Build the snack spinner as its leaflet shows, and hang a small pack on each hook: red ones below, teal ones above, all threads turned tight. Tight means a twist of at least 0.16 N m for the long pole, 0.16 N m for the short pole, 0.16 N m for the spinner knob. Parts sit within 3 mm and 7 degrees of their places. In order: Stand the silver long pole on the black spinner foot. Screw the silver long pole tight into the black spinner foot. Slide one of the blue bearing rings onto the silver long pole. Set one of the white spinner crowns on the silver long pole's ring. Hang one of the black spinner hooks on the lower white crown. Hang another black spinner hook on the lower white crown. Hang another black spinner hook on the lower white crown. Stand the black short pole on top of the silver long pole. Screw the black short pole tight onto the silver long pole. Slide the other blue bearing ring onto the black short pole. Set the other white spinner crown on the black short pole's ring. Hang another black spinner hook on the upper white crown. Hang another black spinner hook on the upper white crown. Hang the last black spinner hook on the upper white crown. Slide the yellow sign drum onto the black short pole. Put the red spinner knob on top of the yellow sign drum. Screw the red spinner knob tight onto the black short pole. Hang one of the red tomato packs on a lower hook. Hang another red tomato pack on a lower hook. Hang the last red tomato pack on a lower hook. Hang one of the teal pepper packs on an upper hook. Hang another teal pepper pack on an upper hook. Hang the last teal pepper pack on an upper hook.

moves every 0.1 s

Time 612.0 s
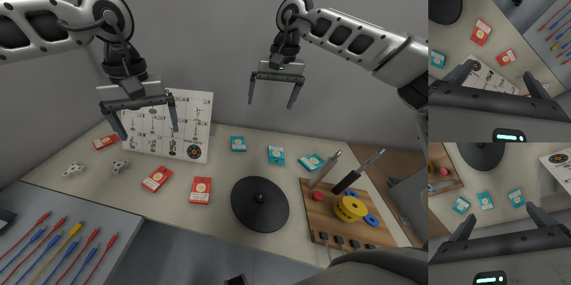C542 R540556354500600500404500528110e591521307 L457556318500600500404500473110e401510275 E484543

B501500499
B503500497
B504500495
B505500493
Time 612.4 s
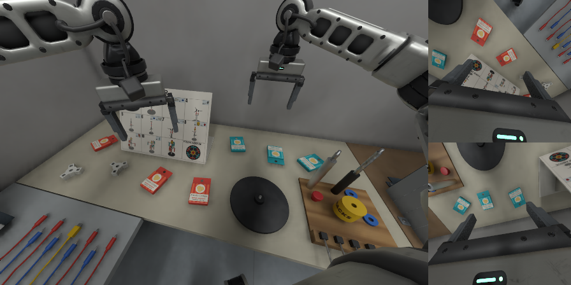C542 R540556354500600500404500528110e591521307 L457556318500600500404500473110e401510274 E484543

B506500493
B507500492
B507500491
B507500490
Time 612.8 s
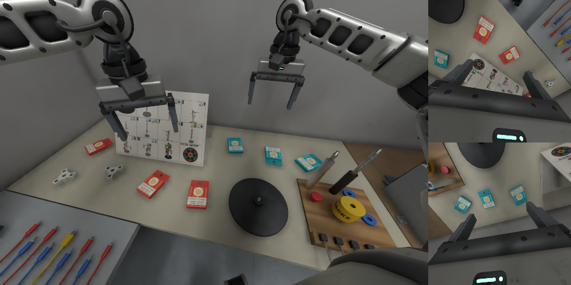C542 R540556354500600500404500528110e591521307 L457556318500600500404500473110e401510274 E484543

B508500489
B509500489
B510500488
B510500487
